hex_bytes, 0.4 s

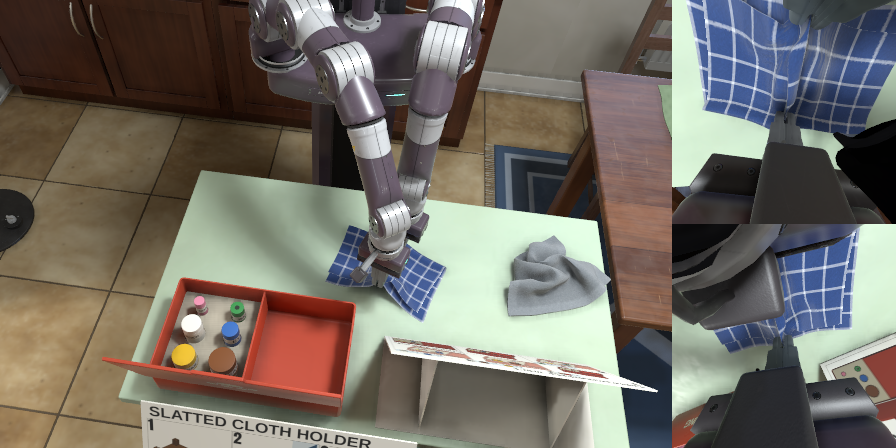R 125 1095 641, 1 100 1, 88 0 -47, 3. L 176 1124 746, 0 100 0, -89 0 46, 3. Base. Camera 1155, 2 81 58, 100 -3 0

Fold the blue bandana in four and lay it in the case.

8027F17097F37EF856F1281D7EE5FA7FE80B856F24800800800
